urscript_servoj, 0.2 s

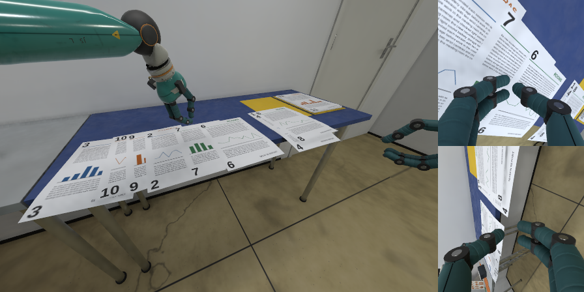R joints 80 90 -122 90 45 34 -145, 484 -418 838, 63 55 -55, -40 -37 -84, 18, tips 0 -18 145, 12 17 147, -12 17 146. L joints 71 35 -53 69 -118 66 12, 645 100 844, 35 -23 -91, 77 -47 43, 3, tips 0 11 145, 12 -10 147, -12 -9 147. Torso joints 472. Base. Head 0 35. Camera 196 0 1040, 82 0 -57, 0 -100 0
servoj([1.3880, 1.5626, -2.1247, 1.5722, 0.7921, 0.5897, -2.5284]) # right
rq_move(219) # right
set_thumb([0.000, -0.018, 0.145]) # right
set_index([0.012, 0.017, 0.147]) # right
set_middle([-0.012, 0.017, 0.146]) # right
servoj([1.2478, 0.6110, -0.9285, 1.1994, -2.0551, 1.1510, 0.2012]) # left
rq_move(249) # left
set_thumb([0.000, 0.011, 0.145]) # left
set_index([0.012, -0.010, 0.147]) # left
set_middle([-0.012, -0.009, 0.147]) # left
set_torso([0.472])
set_base([0.000, 0.000, 0.0000])
set_head([0.0004, 0.6109])

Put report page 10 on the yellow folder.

servoj([1.3109, 1.5350, -2.0471, 1.6292, 0.8691, 0.5545, -2.6452]) # right
set_thumb([0.000, -0.019, 0.145]) # right
servoj([1.2483, 0.6103, -0.9284, 1.1976, -2.0546, 1.1507, 0.2001]) # left
